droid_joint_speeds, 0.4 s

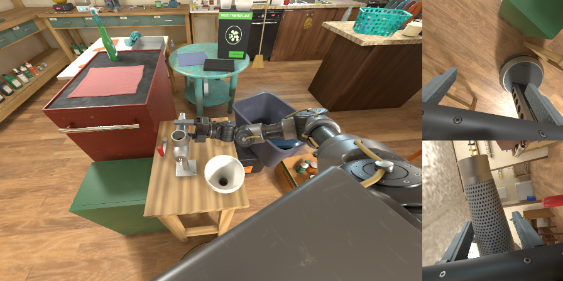R joints 54 48 -91 96 25 27 -25, 569 -126 164, 38 91 18, 7 16 -98, 62. L joints -9 134 16 117 -70 40 134, 384 463 352, 0 0 -100, 0 -100 0, 110. Torso joints 715. Base. Head -28 50. Camera 119 -37 607, 57 -31 -76, -48 -88 0

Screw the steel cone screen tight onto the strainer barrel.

[0.00, 0.00, 0.00, 0.01, 0.00, 0.00, 0.00, 0.67, 0.00, 0.00, 0.00, 0.00, 0.00, 0.00, 0.00, 0.00, 0.000, 0.000, 0.000, 0.000, 0.00, 0.00]
